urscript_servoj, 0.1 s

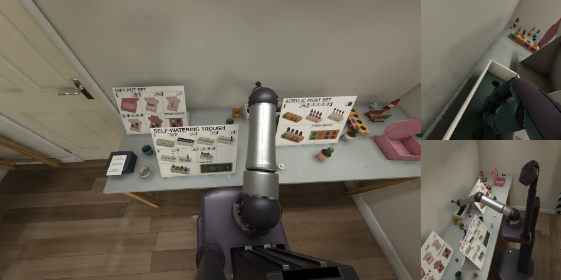R joints 11 71 -12 52 -36 43 105, 721 -292 861, 21 -2 -98, -1 -100 2, 1, tips 15 38 124, 24 55 125, 6 55 125, -10 43 56, -22 42 51. Torso joints 716. Base. Camera 14 148 1589, 54 -4 -84, -6 -100 0
servoj([0.1905, 1.2434, -0.2073, 0.9044, -0.6231, 0.7486, 1.8374])
rq_move(251)
set_thumb([0.015, 0.038, 0.124])
set_index([0.024, 0.055, 0.125])
set_middle([0.006, 0.055, 0.125])
set_ring([-0.010, 0.043, 0.056])
set_little([-0.022, 0.042, 0.051])
set_torso([0.716])
set_base([0.000, 0.000, 0.0000])

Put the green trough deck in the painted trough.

servoj([0.1890, 1.2434, -0.2083, 0.9076, -0.6232, 0.7469, 1.8400])
rq_move(255)
set_thumb([0.016, 0.044, 0.122])
set_index([0.024, 0.053, 0.124])
set_middle([0.006, 0.053, 0.124])
